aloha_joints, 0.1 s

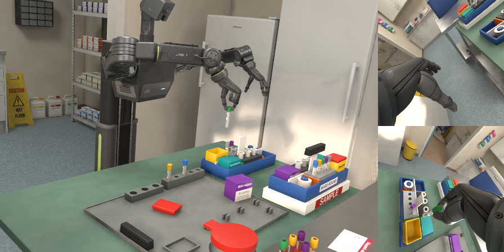R joints 115 43 -108 94 99 -53 15, 582 -129 245, -1 0 -100, 80 60 -1, 5, tips 13 26 104, 13 49 106, 5 38 53, -9 35 47, -18 35 43. L joints 128 87 -113 123 78 -72 38, 456 359 229, 0 0 -100, -100 0 0, 81, tips 13 10 103, 18 -89 104, 3 -90 105, -11 -90 102, -24 -88 86. Torso joints 727. Base. Camera 1240 -1399 552, -53 81 -27, 82 57 9
[2.238, 1.520, -1.974, 2.141, 1.358, -1.251, 0.655, 1.00, 0.013, 0.010, 0.103, 0.018, -0.089, 0.104, 0.003, -0.090, 0.105, -0.011, -0.090, 0.102, -0.024, -0.088, 0.086, 2.003, 0.742, -1.876, 1.642, 1.728, -0.921, 0.261, 0.06, 0.013, 0.026, 0.104, 0.013, 0.049, 0.106, 0.005, 0.038, 0.053, -0.009, 0.035, 0.047, -0.018, 0.035, 0.043, 0.727, 0.000, 0.000, 0.000]

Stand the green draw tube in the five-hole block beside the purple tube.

[2.239, 1.520, -1.974, 2.140, 1.360, -1.251, 0.655, 1.00, 0.013, 0.010, 0.103, 0.018, -0.089, 0.104, 0.003, -0.090, 0.105, -0.011, -0.090, 0.102, -0.024, -0.088, 0.086, 1.974, 0.587, -1.886, 1.594, 1.704, -0.859, 0.339, 0.00, 0.014, 0.038, 0.101, 0.015, 0.037, 0.101, 0.005, 0.038, 0.053, -0.009, 0.036, 0.047, -0.018, 0.035, 0.043, 0.726, 0.000, 0.000, 0.000]
